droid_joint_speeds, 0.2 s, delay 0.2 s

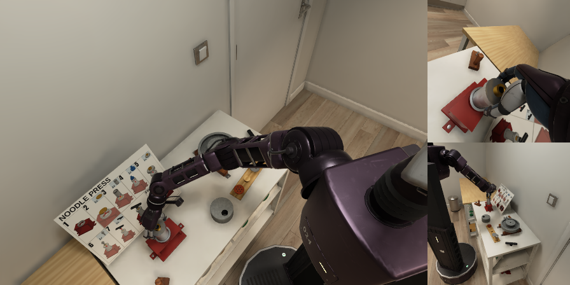R joints 22 39 -27 62 77 -50 -57, 491 -294 165, -1 -2 -100, 73 68 -2, 61, tips 13 2 105, 20 76 105, 5 76 105, -8 34 55, -18 33 49. Torso joints 928. Base. Camera 315 74 1097, -11 -59 -80, -96 27 -7

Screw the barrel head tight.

[0.07, -0.03, -0.01, -0.13, 0.01, -0.08, -0.13, 0.34, 0.000, 0.004, 0.000, -0.003, 0.003, 0.000, 0.000, 0.002, 0.001, 0.000, 0.000, 0.000, 0.000, 0.000, 0.000, 0.000, 0.000, 0.000, 0.00]
